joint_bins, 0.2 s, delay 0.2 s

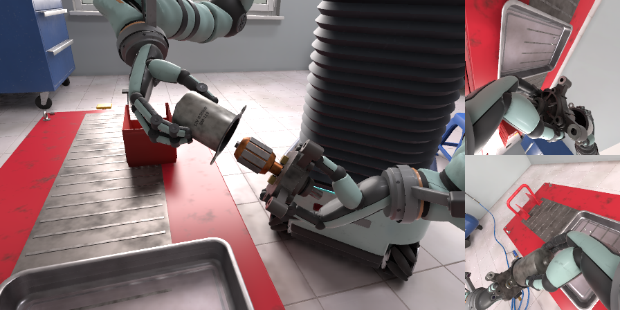R joints 39 22 6 87 86 -82 68, 611 -161 515, -13 92 -37, 84 -9 -53, 41, tips 12 13 105, 18 66 105, 4 66 106. L joints 47 1 -4 50 113 -65 80, 584 -51 452, 20 -87 45, -20 41 89, 61, tips 13 -2 105, 18 -74 108, 3 -76 105. Torso joints 21. Camera 874 31 633, -78 -42 -46, -49 87 3

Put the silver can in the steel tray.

128 130 129 127 129 127 126 81 128 124 130 128 130 129 128 131 129 128 128 128 128 128 128 128 144 128 128 128 128 128 128 128 128 128 128
